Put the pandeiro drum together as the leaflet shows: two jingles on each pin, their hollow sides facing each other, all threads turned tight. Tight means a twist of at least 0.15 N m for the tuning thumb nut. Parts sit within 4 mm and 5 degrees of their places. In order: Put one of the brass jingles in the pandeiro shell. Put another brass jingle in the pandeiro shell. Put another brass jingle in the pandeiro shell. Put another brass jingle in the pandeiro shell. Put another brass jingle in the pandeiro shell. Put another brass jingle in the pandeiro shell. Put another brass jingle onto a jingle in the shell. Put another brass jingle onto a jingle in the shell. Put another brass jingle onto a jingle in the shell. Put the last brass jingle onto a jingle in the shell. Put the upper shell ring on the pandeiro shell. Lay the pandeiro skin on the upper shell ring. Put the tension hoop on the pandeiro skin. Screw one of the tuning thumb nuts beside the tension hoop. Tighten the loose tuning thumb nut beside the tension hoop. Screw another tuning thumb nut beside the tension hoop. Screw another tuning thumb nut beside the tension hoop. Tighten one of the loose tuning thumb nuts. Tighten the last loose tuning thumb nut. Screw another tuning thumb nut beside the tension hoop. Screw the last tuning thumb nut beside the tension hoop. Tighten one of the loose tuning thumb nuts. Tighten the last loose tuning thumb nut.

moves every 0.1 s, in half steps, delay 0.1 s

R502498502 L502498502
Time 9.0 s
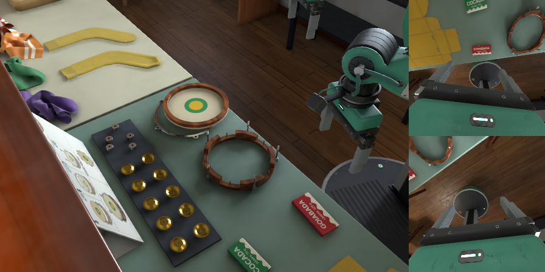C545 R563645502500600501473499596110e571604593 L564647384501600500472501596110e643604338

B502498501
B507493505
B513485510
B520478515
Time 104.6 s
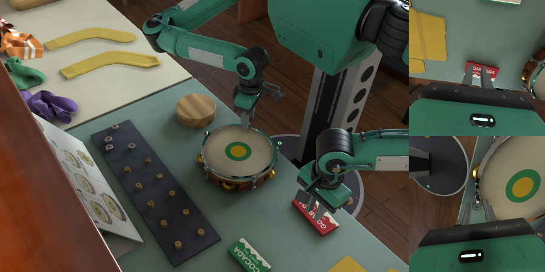C545 R527707467500600500455500411031e461665531 L561701381500600500443500582018e652627372

R502498504500490500500
R500498502500450500500e493478495
R500498502500408500500
R500498502500386500500
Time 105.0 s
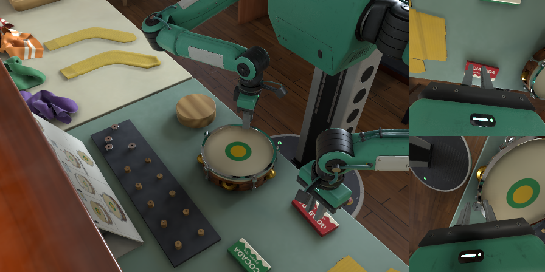C545 R527707467500600501488500401031e460661530 L561701381500600500442500582018e652627372

R500498502498384500500
R500498504498384500500
R500498504500382500500
R500498502500382500500e493462491
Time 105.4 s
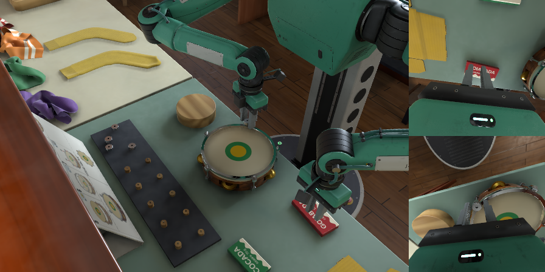C545 R527707468500600500560500420031e459655529 L561701381500600500443500582018e652627372

R500498502498382500500
R500496502498382500500
R500498504500384500500
R500498502500384500500
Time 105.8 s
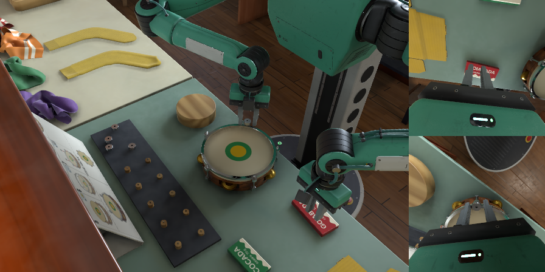C545 R527706467500600500600500495031e457648528 L561701381500600500443500582018e652627372

R500498502500382500500
R500498502498382500500
R500498502498382500500e499470494
R500498504500384500500
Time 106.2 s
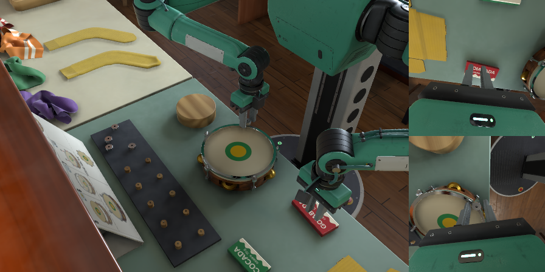C545 R527707467499600500568501573031e457642526 L561701381500600500443500582018e652627372

R500498502500382500500
R500500502500384500500
R500498502500382500500
R502498504500380500500
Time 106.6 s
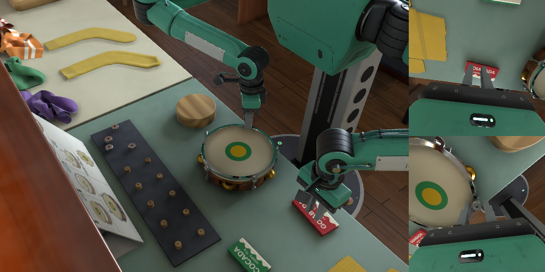C545 R527706467500600500488500599031e456637525 L561701381500600500442500582018e652627372

R502498502498382500500e501474494
R500498502498384500500
R500498502500382500500
R500498504500384500500
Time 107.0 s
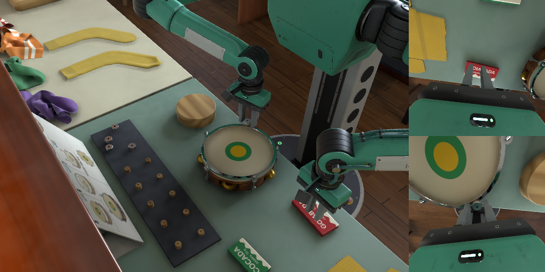C545 R527706467500600499416500554031e457631524 L561701381500600500443500582018e652627372

R500498504500392500483
R500498502500430500500
hold
hold
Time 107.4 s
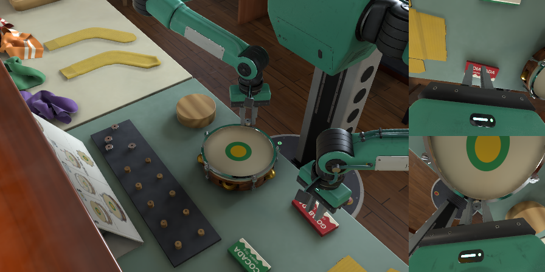C545 R527706468500600500400500494021e457628524 L561701381500600500443500582018e652627372

R500498502500508500500
R500498502500548500500
R500498502500592500490
R500498502500614500500
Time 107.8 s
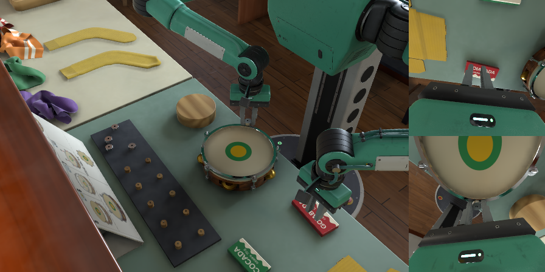C545 R527706468500600500402500518021e457629524 L561701381500600500443500582018e652627372

R500498502500616500500
R500498502500618500500e500514502
R500498502500616500500
R500498502500618500500
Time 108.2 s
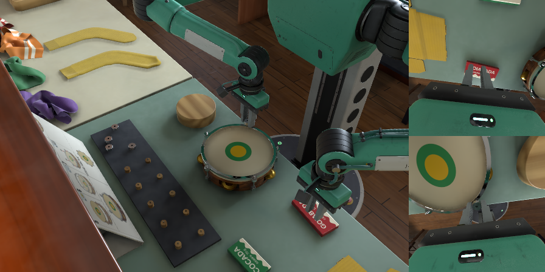C545 R527706467500600500459500591021e456634525 L561701381500600500443500582018e652627372

R500498502500618500500
R500498502500618500500
R500498504500618498500
R500498504500618498500
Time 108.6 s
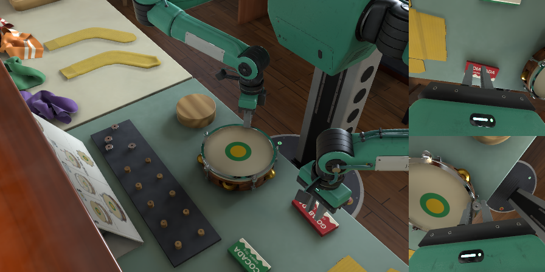C545 R527706467499600500534501594021e456638525 L561701381500600500443500582018e652627372

R500498504500618500500
R500498504502616500500
R502498502502616498500e502522504
R502500504500618498500
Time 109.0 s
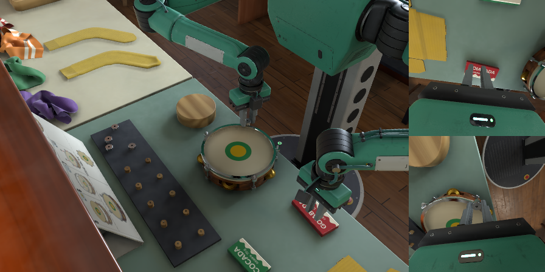C545 R527706467500600500597500524021e457645527 L561701381500600500443500582018e652627372

R502500504500618500500
R500500504502616500500
R500500502502616498500
R500500502500602500500
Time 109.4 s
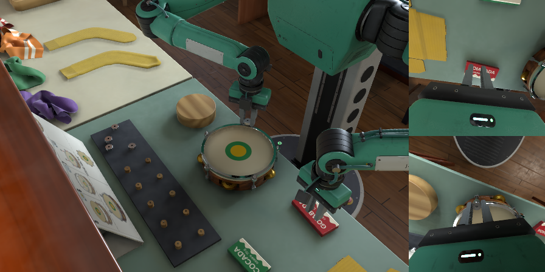C545 R527706468500600501587501451021e457650528 L561701381500600500442500582018e652627372

R502498502500586500500
R502498502500566500500
R500498502500548500500
R500498502500532500500
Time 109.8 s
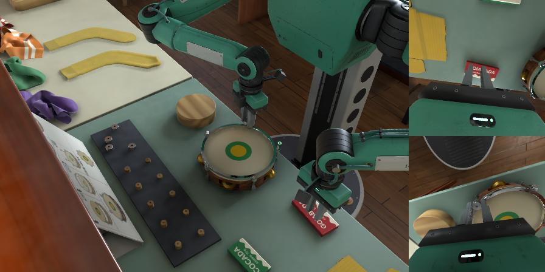C545 R527706468500600501546501411021e459655529 L561701381500600500443500582018e652627372

R500498502500522500500
R500498502500514500500
R500498502500510500500
hold
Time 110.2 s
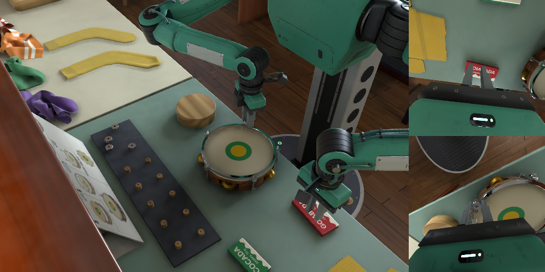C545 R527706467500600501533501406021e459657529 L561701381500600500442500582018e652627372

hold
R500498502498502500512
hold
R500500504500500500500
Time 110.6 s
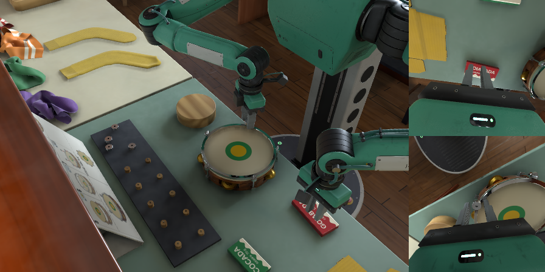C545 R527706467500600500531500405033e459657530 L561701381500600500443500582018e652627372

hold
R500494502500498500500 L496498504500498500515
R496472502498490500500 L478498517
R486452504498476500500 L451498532
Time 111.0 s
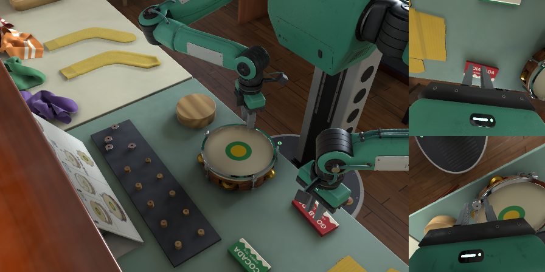C545 R527706467500600500532500405033e459657530 L560701382500600500442500581028e652627372

R444458506498452500500 L423498547
R400476507500430500500 L402498560
R376490510500422500500 L395496564e371498483
R372498511500418500500 L395498564e370496491
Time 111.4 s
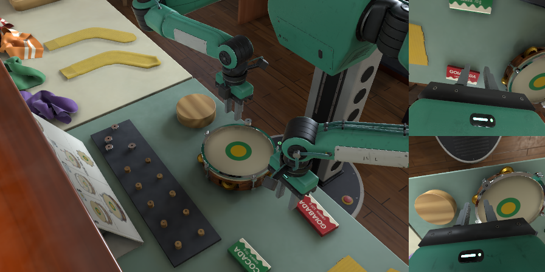C545 R509698469500600500572500431033e452647542 L540701394500600500442500581033e626626367

R374502510498416500500 L397498564500500500500e367498501
R374500508498416500500 L397500564e370500509
R372500509498416502500 L395498564e371502519
R372500511498416502500e492478549 L395498564e376504526
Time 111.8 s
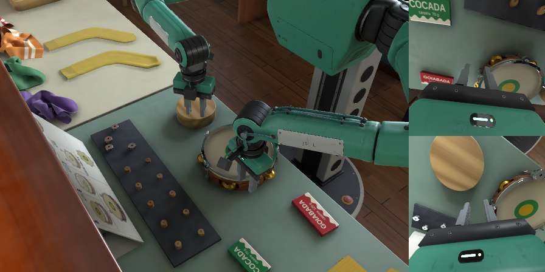C545 R481699471501600500599499486033e448642558 L517701407500600500442501581033e599626369

R374502510498416502500e494478539 L394498562e381508534
R374500508498416502500 L396498562e384508542
R372502509500416502500 L395500564e385510549
R374500508500416502500 L394498562e390510555
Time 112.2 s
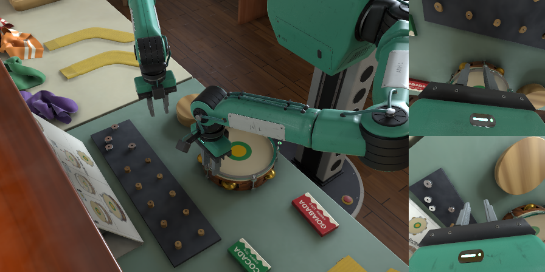C545 R457700473501600500592499539033e447638564 L497701419501600499442501581033e579627375

R374500508498416502500e500500502 L394498562e395512564
R376500510498416500500e499496494 L396500562e402516572
R376502508498416502500 L396504562e404516577
R376502506498416502500 L398510560e409520585
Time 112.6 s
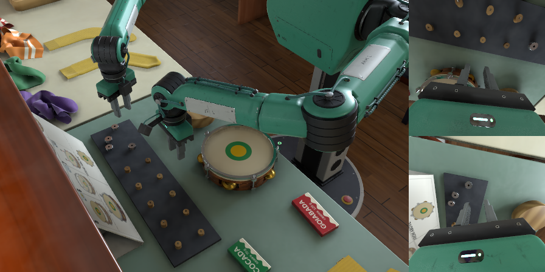C545 R429700475501600500552499585033e447637566 L474702433501600499442501581033e557629388

R374500506500416502500 L398520558e410526595
R378498506500416504500 L404532555500500502500e421532600
R386502507498422504500 L411534550e426536605
R396498504498430502500 L419524546e438528606
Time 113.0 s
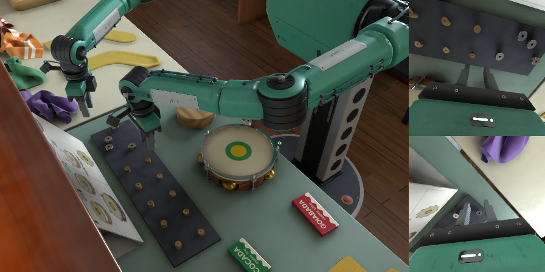C545 R402701477501600501493500600033e447636559 L452707446501600500442501581033e538634408

R426500502500448502500 L442516535
R456496499500464504500 L462506520
R484498498500482504500 L485502506
R498498498
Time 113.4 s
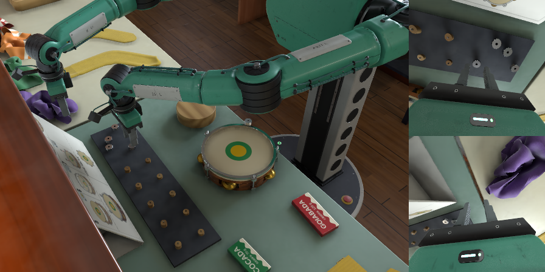C545 R387701478501600500460500591033e449636548 L440711453501600500442501581033e528638426

hold
hold
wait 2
R506496499 L504496498
R506496497 L506496495
